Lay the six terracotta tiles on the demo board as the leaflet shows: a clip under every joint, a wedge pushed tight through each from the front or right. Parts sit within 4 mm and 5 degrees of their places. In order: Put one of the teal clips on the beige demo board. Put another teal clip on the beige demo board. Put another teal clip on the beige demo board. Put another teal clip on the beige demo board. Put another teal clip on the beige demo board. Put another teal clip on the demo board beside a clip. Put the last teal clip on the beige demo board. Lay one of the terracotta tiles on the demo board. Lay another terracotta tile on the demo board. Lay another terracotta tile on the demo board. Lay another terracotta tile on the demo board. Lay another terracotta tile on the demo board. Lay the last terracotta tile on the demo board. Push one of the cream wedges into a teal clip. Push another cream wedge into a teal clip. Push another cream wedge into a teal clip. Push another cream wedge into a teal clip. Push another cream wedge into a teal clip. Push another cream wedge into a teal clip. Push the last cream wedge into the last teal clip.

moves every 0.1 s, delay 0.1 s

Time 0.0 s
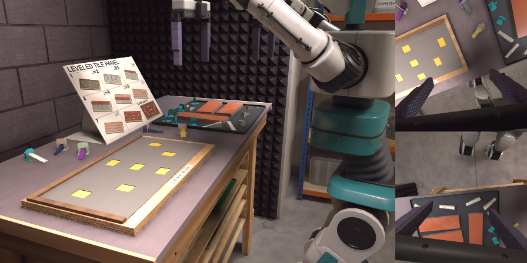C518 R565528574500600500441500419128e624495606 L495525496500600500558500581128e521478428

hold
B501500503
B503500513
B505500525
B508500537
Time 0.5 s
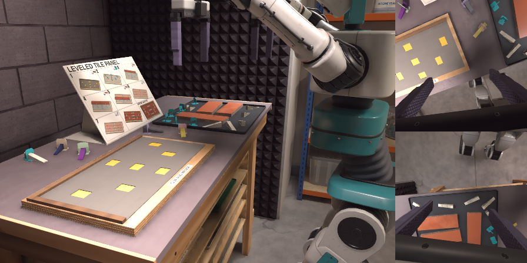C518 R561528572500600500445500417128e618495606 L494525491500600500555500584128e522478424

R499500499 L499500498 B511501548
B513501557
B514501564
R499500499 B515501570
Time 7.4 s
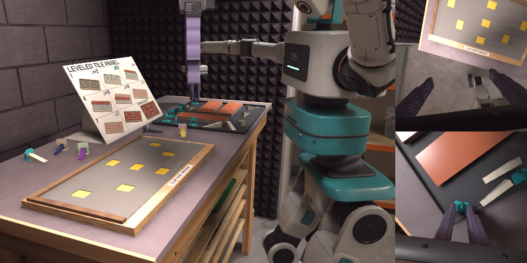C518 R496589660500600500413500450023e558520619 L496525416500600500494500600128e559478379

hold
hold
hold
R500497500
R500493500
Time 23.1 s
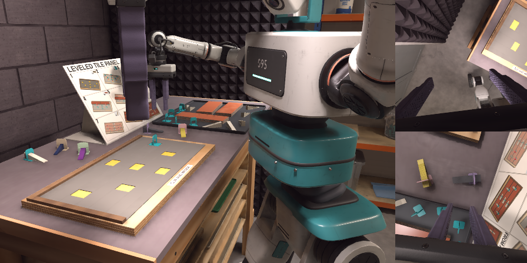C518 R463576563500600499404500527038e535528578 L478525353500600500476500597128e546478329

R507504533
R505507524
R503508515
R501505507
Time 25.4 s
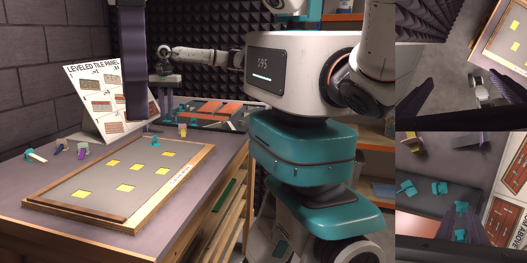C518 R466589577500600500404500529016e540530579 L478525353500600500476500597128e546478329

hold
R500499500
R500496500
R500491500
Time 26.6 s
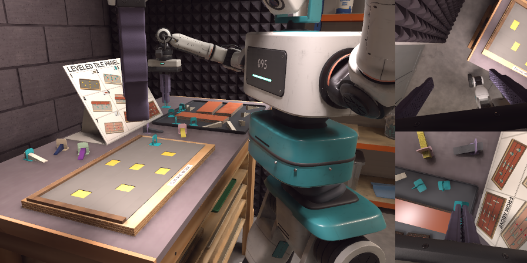C518 R466572577500600500404500529003e537529578 L478525353500600500476500597128e546478329

hold
hold
R500500495
R499500488
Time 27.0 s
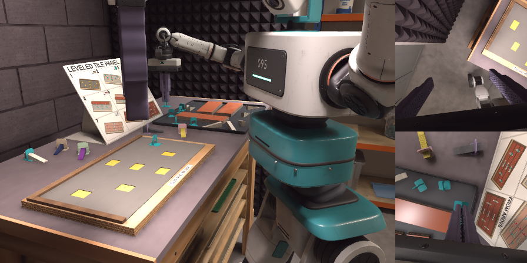C518 R466572577500600500404500529003e537529578 L478525353500600500476500597128e546478329

R498500478
R498500467499501500500
R499500456
R499500448500501500500
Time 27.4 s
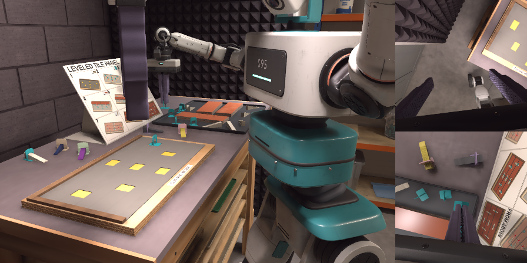C518 R465572567500600500405500530003e535528578 L478525353500600500476500597128e546478329

R500500445500502500500
R501500443499502500500
R503500443
R503500443498501500500
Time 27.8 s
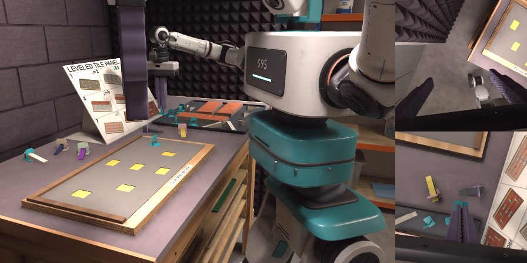C518 R465573540500600501405499532003e526524576 L478525353500600500476500597128e546478329

R504500443499502500500
R506499444499502500500
R508499444e468483484
R508500444499501500500e466480481
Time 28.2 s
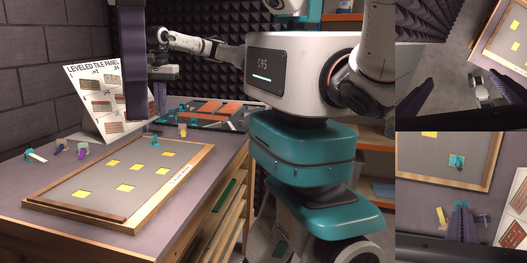C518 R467572518500600501406499534003e516520573 L478525353500600500476500597128e546478329

R509499444499502500500e464480476
R511500444e463482471
R512500446499502500500e465483469
R512500449e468484467
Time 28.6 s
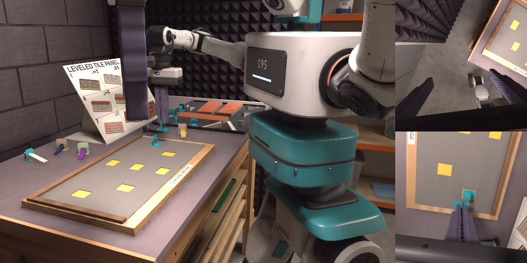C518 R472573490500600501407500536003e495509558 L478525353500600500476500597128e546478329

R510502458
R508506468499501500500
R505512480
R502516489
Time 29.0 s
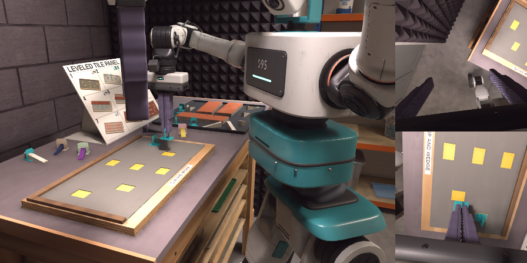C518 R476574475500600501407499538003e487506548 L478525353500600500476500597128e546478329

R501515496
R500510499499500500500
R500505500
hold
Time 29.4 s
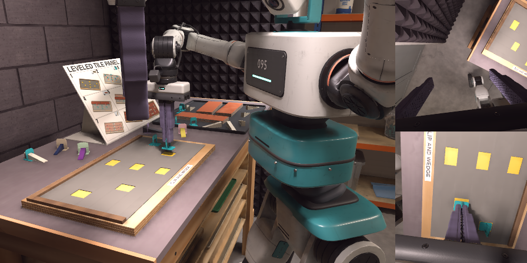C518 R477580472500600500408500538003e485508546 L478525353500600500476500597128e546478329

hold
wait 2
R500501500
R500504500500499500500
R500507500
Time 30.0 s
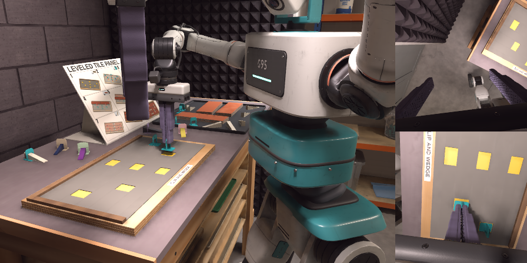C518 R477581472500600500408500538003e485508546 L478525353500600500476500597128e546478329

R500509500
R500508500
R500506500
hold
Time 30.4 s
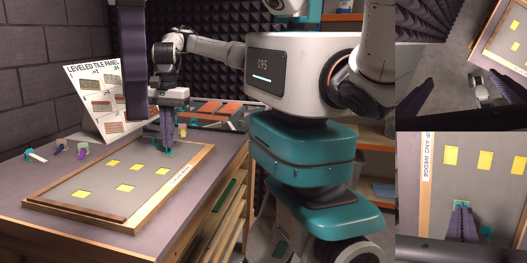C518 R477584472500600500407500537003e484510546 L478525353500600500476500597128e546478329

hold
hold
R500500500500500500531
hold
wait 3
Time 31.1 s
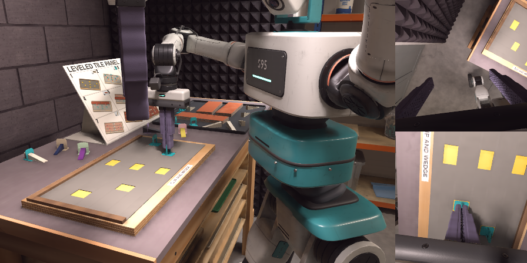C518 R477585472500600500407500537021e484510546 L478525353500600500476500597128e546478329

hold
hold
hold
R500495500
R500490501
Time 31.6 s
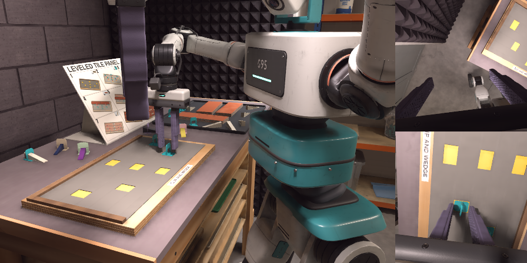C518 R477584472500600500407500537034e484510546 L478525353500600500476500597128e546478329

R497484506500499500500
R494481514500498500503
R491486525500498500500e517498520
R487493535500497500506e523504527
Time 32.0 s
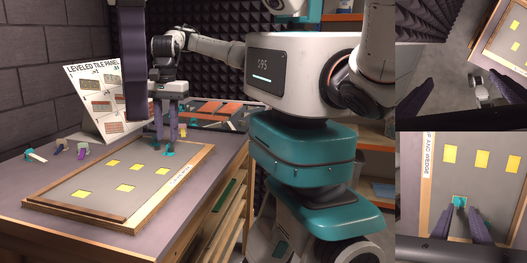C518 R475577476500600500406500535034e489508552 L478525353500600500476500597128e546478329

R485498545500496500500e530510532
R486500552500495500500
R488500555501495500500
R490500555501495500500
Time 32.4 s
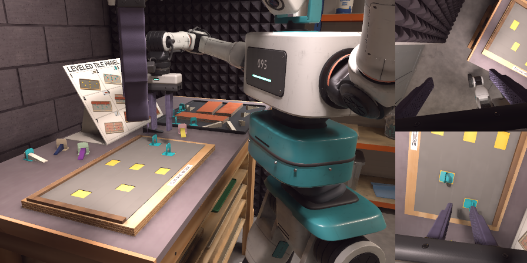C518 R469576497500600499404500529040e505515566 L478525353500600500476500597128e546478329

R494500555501495500500
R497500556501494500500
R501500556501494500500
R503500556501495500500
